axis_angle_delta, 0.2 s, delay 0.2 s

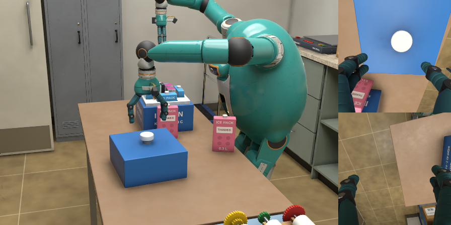R 371 -400 1096, 0 0 -100, 0 100 0, 126, tips 0 -75 146, 12 74 147, -12 74 147. L 498 376 983, -1 -1 -100, 98 22 -1, 96, tips 0 57 145, 12 -56 147, -12 -56 147. Base. Camera 597 1744 1504, -12 -93 -34, -99 12 1

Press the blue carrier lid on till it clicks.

right position: 0.0 0.0 0.0
left position: 0.7 3.4 -2.2; rotation: -0.44 0.11 0.89 0.4; gripper: 9.7; thumb: 0.0 0.0 0.0; index: 0.0 0.0 0.0; middle: 0.0 -0.1 0.0
base: 0.0 0.0 0.0
